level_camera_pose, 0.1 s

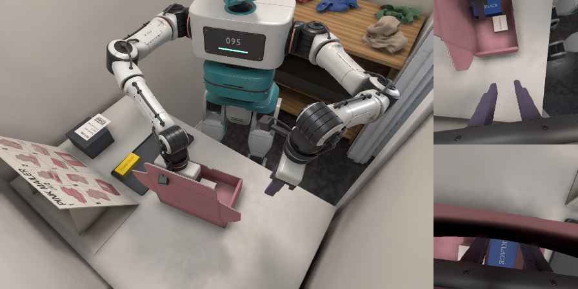R -143 774 372, -6 99 -13, -91 0 41, 54. L 126 599 316, -16 98 7, 40 0 92, 36. Base. Camera 800, -3 80 60, 100 3 0
R464693343494599487409500541054 L532650329484598507540500592036 B500500500

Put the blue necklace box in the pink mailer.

R464695343494599487409500541064
